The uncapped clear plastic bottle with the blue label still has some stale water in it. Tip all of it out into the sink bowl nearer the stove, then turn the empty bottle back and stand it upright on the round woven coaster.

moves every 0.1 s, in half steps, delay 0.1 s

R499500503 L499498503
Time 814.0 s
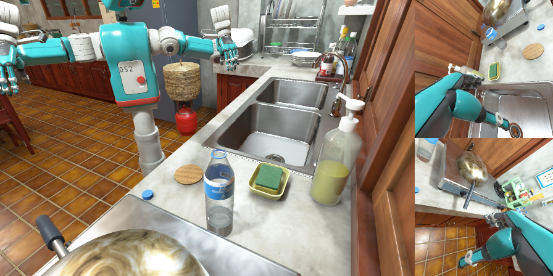C531 R390534372500600500528500404063t510492581i514569582m503570583r492570580l481569568e347523418 L513542439500600500472500596063t510508581i514431582m503430583r492430580l481431568e509541497

Lt500501500i500498500
Lt500505498i500493497m500496498r500498499
R497498502 L497500502t500511494i500488493m500490494r500493496l500496498
Lt499514491i500482488m500487492r500487492l499492494
Lt500512490i500489491m500488492r500486491l498488490
Li500492493m500491493r500491494l498489489
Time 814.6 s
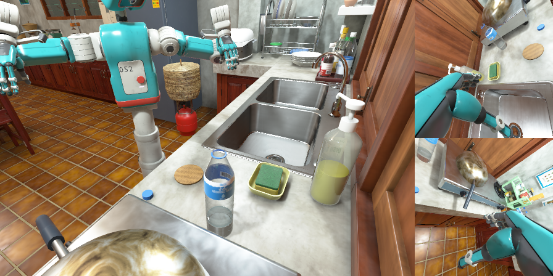C531 R390534372500600500528500404063t510492581i514569582m503570583r492570580l481569568e347523418 L513542439500600500472500596063t510518576i514420577m503422578r492423576l481428566e509541497

Li500496496r500494495
Li500498498m500497498l500496495
Ll500498497
L500498500498500501500i500501500l500498497
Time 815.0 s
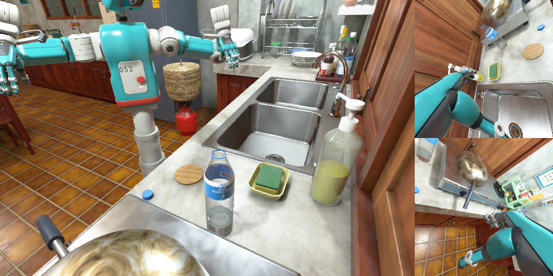C531 R390534372500600500528500404063t510492581i514569582m503570583r492570580l481569568e347523418 L513542439500600500472500596063t510524570i514412570m503413571r492413569l480419556e509541497

L501500497495500503500
L503502493488500508500
L506504487480500513500
L507506481475500516500
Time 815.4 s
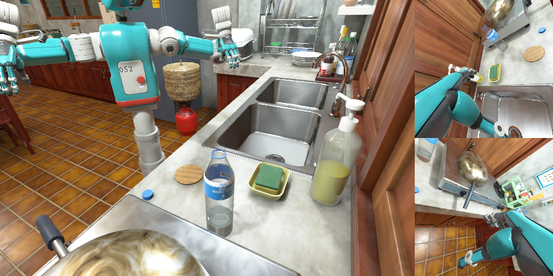C531 R390534372500600500528500404063t510492581i514569582m503570583r492570580l481569568e347523418 L513542438497600496472503596063t510524569i514413570m503412571r492412568l480418556e508542497

L507506478471498518500
L510506475469498522500
L510506472468498523500
L509506470470498524500
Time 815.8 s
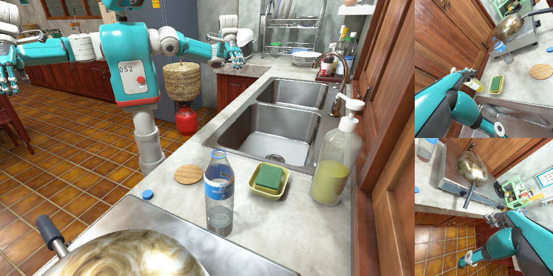C531 R390534372500600500528500404063t510492581i514569582m503570583r492570580l481569568e347523418 L515544432483596476469518593063t510524569i514413570m503412571r492412568l480418555e506547497

L507504467470500524500
L506502465471498526500
L506500465471498526500
L506500461472498527500
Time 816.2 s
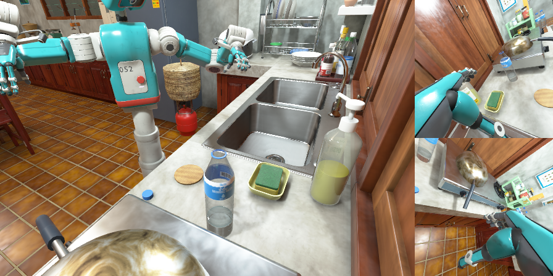C531 R390534372500600500528500404063t510492581i514569582m503570583r492570580l481569568e347523418 L516545424467583456464532588063t510524569i514413570m503412571r492412568l480417555e505551496

L506498458474498529500
L506494453475496528500
L503492450476496530500
L500488445477496531500
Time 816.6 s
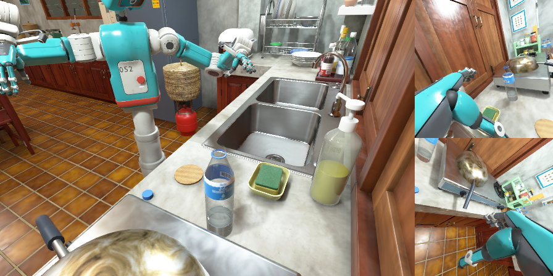C531 R390534372500600500528500404063t510492581i514569582m503570583r492570580l481569568e347523418 L518544414452565441455539580063t510524569i514413570m503412571r492412568l480417555e505554491

L500484441480494532500
L499480436483492533500
L496476431484490534500
L494470425488488534500
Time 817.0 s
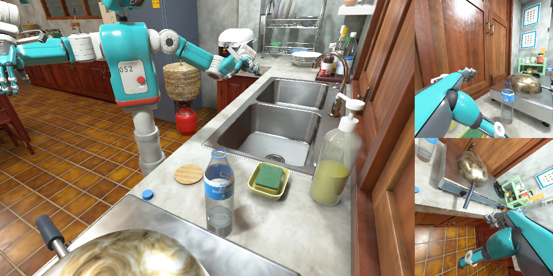C531 R390534372500600500528500404063t510492581i514569582m503570583r492570580l481569568e347523418 L518540400442542431442538572063t510524569i514413570m503412571r492412568l480417555e506554481

L491464420493486533500
L488458415496482534500
L486452412499480532500
L484446413503478527500
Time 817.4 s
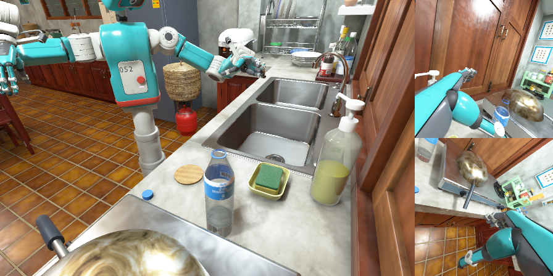C531 R390534372500600500528500404063t510492581i514569582m503570583r492570580l481569568e347523418 L516533382441523423427525563063t510524569i514413570m503412571r492412568l480417555e507552467

L481442412506474524500
L481442419509474521500
L482446428509476518500
L485458448509480513500
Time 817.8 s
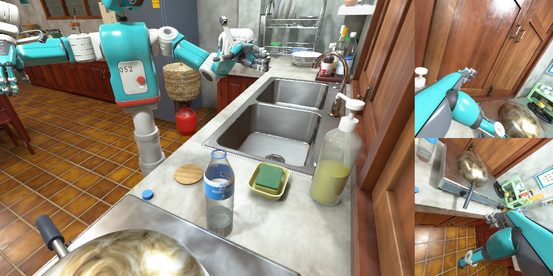C531 R390534372500600500528500404063t510492581i514569582m503570583r492570580l481569568e347523418 L513521363451516414414508550063t510524569i514413570m503412571r492412568l480417554e501545447

L489472469505486508500
L496486486502492503500
L498496497
hold
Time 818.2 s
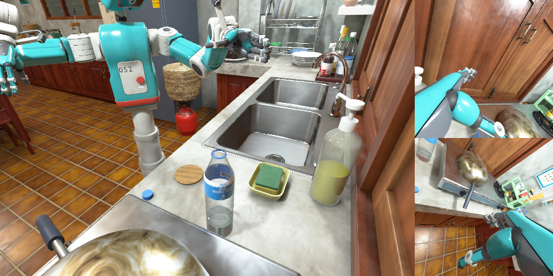C531 R390534372500600500528500404063t510492581i514569582m503570583r492570580l481569568e347523418 L511515354459517410409500541063t510524569i514413570m503412571r492412568l480417554e495538437

hold
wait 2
L499498506
L499498510
hold
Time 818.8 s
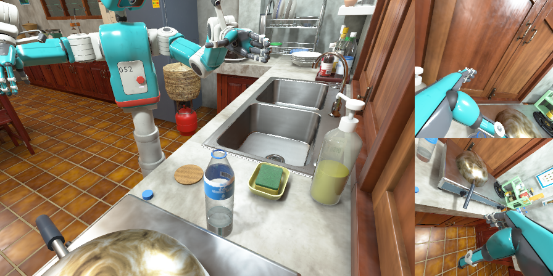C531 R390534372500600500528500404063t510492581i514569582m503570583r492570580l481569568e347523418 L511515353460517410409500541063t510524569i514413570m503412571r492412568l480417554e495537437

hold
hold
hold
R499504503 L498504504
R500514504e506520494 L498514504e492516491
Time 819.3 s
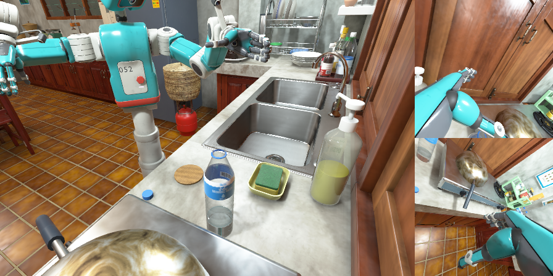C531 R390534372500600500528500404063t510492581i514569582m503570583r492570580l481569568e347523418 L511515354460517410409500541063t510524569i514413570m503412571r492412568l480417554e495538437

R500526504e508536490 L499526506e489532486
R501536502e508546490 L499536503e490540488
R501544502e505548492 L499544503e491546489
R499554503e502552496 L500554504e490554492
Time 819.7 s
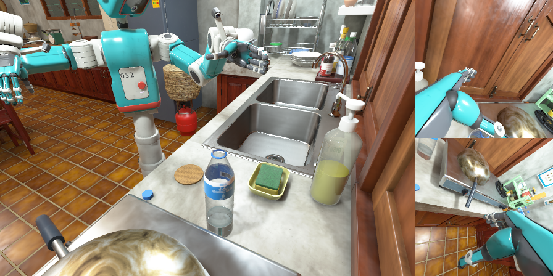C531 R390540371500600500528500404063t510492581i514569582m503570583r492570580l481569568e347530417 L511521354460517410409500541063t510524569i514413570m503412571r492412568l480417554e494544436

R499550503e502550496 L499550506e493548493
R500538504e503542493 L499538506500500500500e496538493
R500536504e505540492 L500536504e495536492
R499536503e505540492 L500536504e495538492
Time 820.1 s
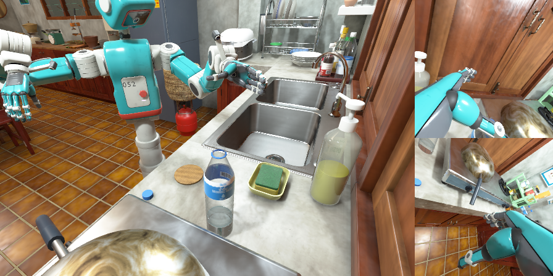C531 R390551372500600500528500404063t510492581i514569582m503570583r492570580l481569568e347540417 L511531354460517410409500541063t510524569i514413570m503412571r492412568l480417554e493555435

R499536503e505540492 L499536503e497538492
R499538503e505544492 L498538504e497542492
R500542504e506548491 L499542506e495544492
R502538503e505544492 L500540504e495540492
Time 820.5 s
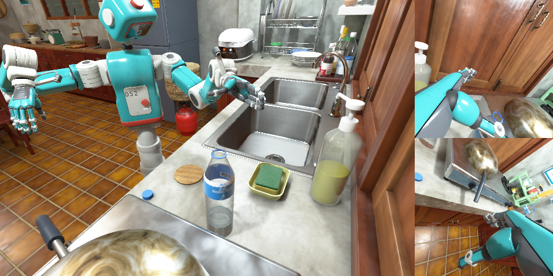C531 R390559371500600500528500404063t510492581i514569582m503570583r492570580l481569568e347548417 L511540354460517410409500541063t510524569i514413570m503412571r492412568l480417554e492565434

R501536502e505540492 L499536503e497538492
R499540503e505544492 L499540503e497542492
R499542503e505546492 L499542506e495544492
R499538503e503542493 L499538506e495542492
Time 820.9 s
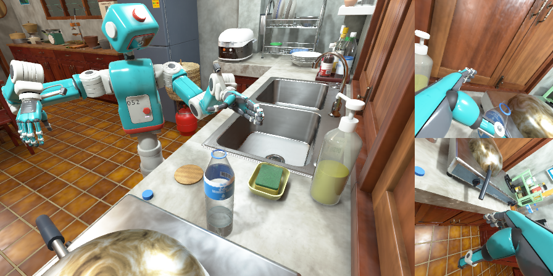C531 R390568371500600500528500404063t510492581i514569582m503570583r492570580l481569568e347558416 L511549354460517410409500541063t510524569i514413570m503412571r492412568l480417554e492574433

R500538504e505542492 L500538504e497540492
R500538504e505544492 L499538503e496540491
R500538504e505546492 L499538503e495542492
R499538503e506546491 L499536506e495542492
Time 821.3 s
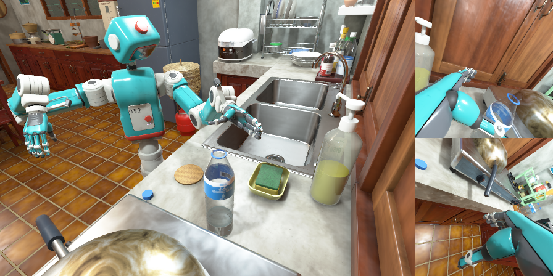C531 R390576372500600500528500404063t510492581i514569582m503570583r492570580l481569568e347567416 L511557354460517410409500541063t510524569i514413570m503412571r492412568l480417554e491584432

R499532503e508542490 L499530506e495538489
R500520504e508534487 L500522504e495528489
R500508504e508520490 Le493512490
L499500506
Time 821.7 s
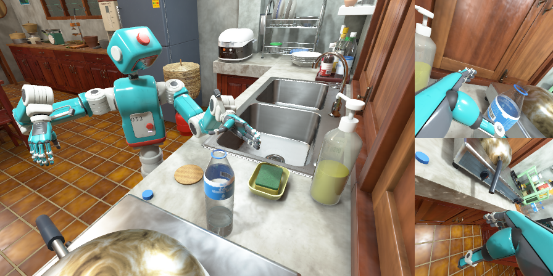C531 R390582372500600500528500404063t510492581i514569582m503570583r492570580l481569568e347576414 L511563354460517410409500541063t510524569i514413570m503412571r492412568l480417554e490593430

hold
hold
hold
L495506492498496501500t500497504i500504504m500505504r500505504l501503503
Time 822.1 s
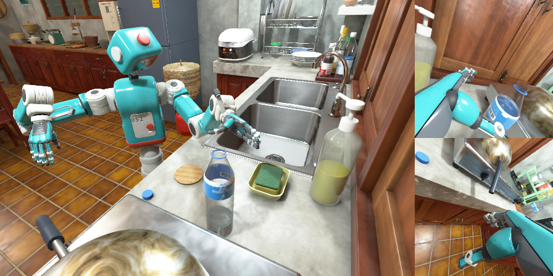C531 R390582372500600500528500404063t510492581i514569582m503570583r492570580l481569568e348576414 L511563354460517410409500541063t510524569i514413570m503412571r492412568l480417554e490593430

L487514480498492501500t500497503i500502501m500502501
L479524464497488502500t500491506i500505503m500503501
L474534453497486502500t500498501i500502501m500501500r500501501e475496483
L474540453497488502500t500494504i500506504m500504502e487490487
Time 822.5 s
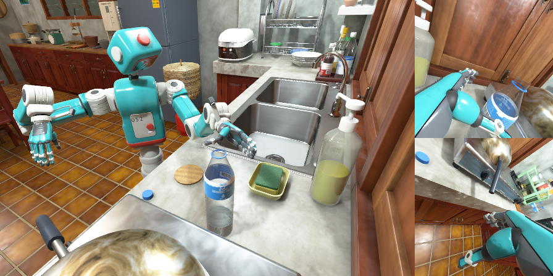C531 R390582372500600500528500404063t510492581i514569582m503570583r492570580l481569568e348576414 L508567348466515407406500535063t510519574i514417573m503415573r492417572l481421559e486594428

L480540458t500504498i500500501m500501502
L486540464t500499501i500501501m500501501
L489538469t500490505i500506503m500503502r500506504l500504503
L491528479t500497503i500510507m500510507r500511507l501509508
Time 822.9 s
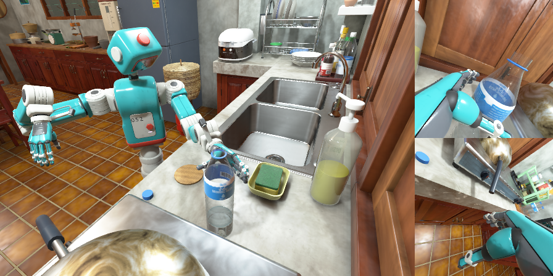C531 R390582372500600500528500404063t510492581i514569582m503570583r492570580l481569568e348576414 L504576338469514406405500531063t510519575i514419575m503417575r492417572l481421559e483591425

L495518489t500492505i500511507m500511508r500513507l501510508
Lt500495503i500512505m500512506r500513504l500513508
L499502506t500493503i500513502m500513502r500512502l500511506
Lt500494502i500499500m500513501r500513501l500510504
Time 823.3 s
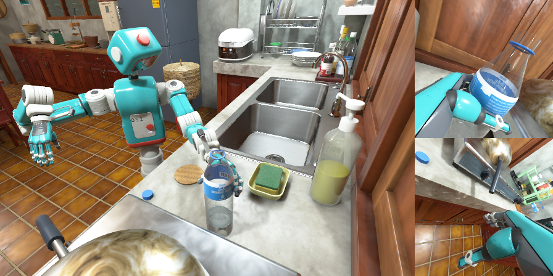C531 R390582372500600500528500404063t510492581i514569582m503570583r492570580l481569568e348576414 L503579335469514406405500531063t510510580i514432582m503430583r492432580l481435569e481588423

Lt500498501m500505500r500503500l500499500
Lt500495502i500501501m500499500l500499500
Lt500483504i500513502m500502500r500502500l500502501
Lt501471504i500519502m500507500r500504501l501500500
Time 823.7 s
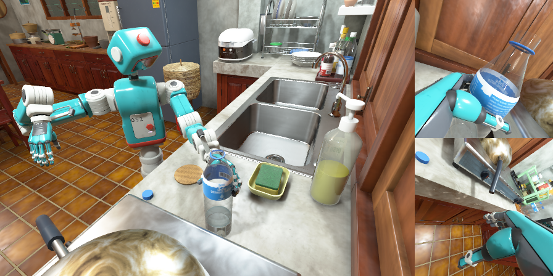C531 R390582372500600500528500404063t510492581i514569582m503570583r492570580l481569568e348576414 L503579335469514406405500531063t510510581i514432582m503435583r492435580l481436570e480589423

Lt501466501i500518500m500510499r500506501l500502501
Lt501468501i499516500m500510499r501507501
Lt500471500m500511499r501508501l500503501
Lm500512499l500504501
